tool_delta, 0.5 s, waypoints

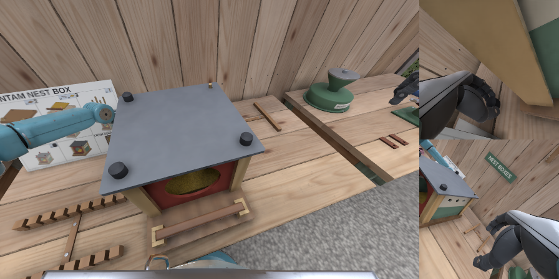R 397 163 216, -15 97 21, -55 -26 79, 65, tips 15 7 124, 23 87 125, 6 87 125. L -307 490 472, 1 100 1, -48 1 -87, 21, tips 15 -29 124, 24 -64 125, 6 -65 125. Base. Head 0 48. Camera 532, 0 74 67, 100 0 0

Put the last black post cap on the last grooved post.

R500500500500500500499t500500500i500500500m500500500 L477524429500500500485t501491498i499504499m500505499 B500500500
